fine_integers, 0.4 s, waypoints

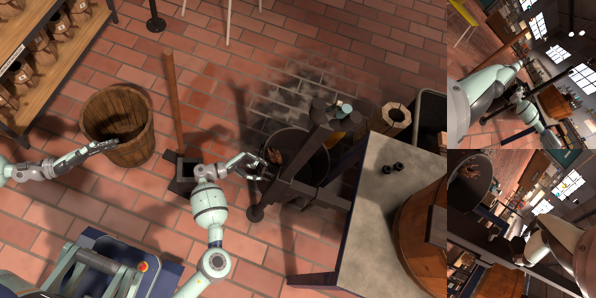R 719 -416 639, -2 -100 1, 100 -2 3, 24, tips 16 20 124, 16 74 125, 6 43 70, -10 40 62. L 468 46 800, -10 -100 0, -99 10 3, 28, tips 55 -104 75, 26 -140 101, 5 -154 102, -18 -145 97. Camera 291 -354 1719, 39 8 -92, 36 -93 7
71900,-41641,63917,12306,11642,-12112,2377,1577,2012,12389,1561,7434,12508,635,4345,6981,-991,4028,6170,46824,4649,80031,11460,-12329,11183,2823,5531,-10372,7472,2604,-14008,10121,475,-15383,10201,-1798,-14474,9745

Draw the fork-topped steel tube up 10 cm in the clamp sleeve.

71882,-41641,63870,12253,11732,-12199,910,1754,5082,11478,1887,4342,11599,636,4347,6572,-991,4129,5773,46812,4658,80017,11462,-12328,11181,2875,5534,-10375,7463,2684,-14256,9785,482,-15386,10208,-1804,-14476,9741
